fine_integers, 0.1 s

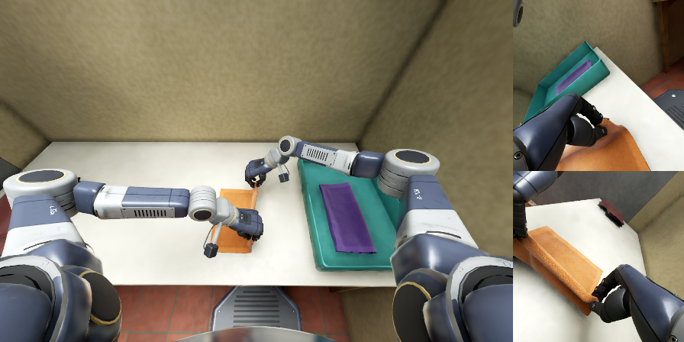R 513 9 88, 0 5 -100, -1 100 5, 2, tips 16 34 125, 20 52 126, 6 51 126, -13 47 122, -27 49 109. L 297 20 98, 0 0 -100, -1 100 0, 0, tips 17 -40 125, 22 -56 127, 8 -53 127, -13 -48 122, -27 -48 109. Base. Head 0 52. Camera 110 0 694, 62 0 -79, 0 -100 0
51331,889,8818,136,-31395,-728,193,1562,3419,12466,2031,5167,12561,597,5057,12650,-1254,4669,12180,-2738,4900,10933,29744,2039,9780,95,-31375,-49,0,1723,-4008,12495,2234,-5603,12657,783,-5279,12657,-1313,-4807,12162,-2710,-4844,10939,0,0,0,15,9022

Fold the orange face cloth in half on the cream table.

51359,532,8103,125,-31410,-689,0,2067,7435,10349,1929,2964,11466,478,3575,11844,-1253,4738,12178,-2721,4908,10928,29728,1713,9035,99,-31394,-33,0,2070,-8014,10183,1899,-3132,11456,484,-3843,11858,-1285,-4749,12159,-2747,-4915,10936,3,-11,-1,13,9022
